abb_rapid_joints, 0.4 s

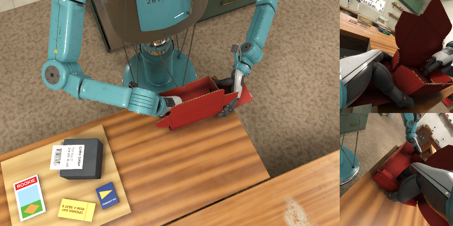R joints 52 34 -52 101 73 -77 -39, 453 -113 24, 0 -10 -100, 3 99 -10, 23, tips 15 22 125, 15 75 125, 6 45 72. L joints 22 41 -46 103 84 -14 27, 459 56 22, -3 -93 -37, -100 5 -3, 96, tips 16 23 116, 20 -115 119, 4 -109 124. Torso joints 269. Base. Camera 784 -237 930, -34 13 -93, 37 93 -1
T_ROB_R: MoveAbsJ [51.8,34.4,-51.5,100.7,73.4,-77.3,-39.5], vmax, fine, tool0;
T_ROB_R: g_MoveTo 23.5;
T_ROB_R: Set_thumb [15.1,21.7,124.5];
T_ROB_R: Set_index [15.2,75.1,125.1];
T_ROB_R: Set_middle [5.9,45.2,71.7];
T_ROB_L: MoveAbsJ [22.1,40.5,-45.8,103.0,83.7,-13.7,26.5], vmax, fine, tool0;
T_ROB_L: g_MoveTo 96.0;
T_ROB_L: Set_thumb [15.6,23.2,116.0];
T_ROB_L: Set_index [20.0,-114.6,119.3];
T_ROB_L: Set_middle [3.9,-108.9,123.7];
Set_torso [268.6];
Set_base [0.0,0.0,0.0];

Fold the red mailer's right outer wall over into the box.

T_ROB_R: MoveAbsJ [51.6,34.4,-51.8,100.6,73.1,-77.2,-39.5], vmax, fine, tool0;
T_ROB_R: g_MoveTo 4.2;
T_ROB_R: Set_thumb [16.1,34.0,121.6];
T_ROB_R: Set_index [16.0,64.2,123.6];
T_ROB_R: Set_middle [5.9,43.6,70.9];
T_ROB_L: MoveAbsJ [22.1,40.4,-45.9,103.0,83.5,-13.6,26.6], vmax, fine, tool0;
T_ROB_L: Set_thumb [16.5,18.2,119.0];
T_ROB_L: Set_index [22.0,-108.6,122.3];
T_ROB_L: Set_middle [3.8,-106.9,124.7];
Set_base [-0.1,0.0,0.0];
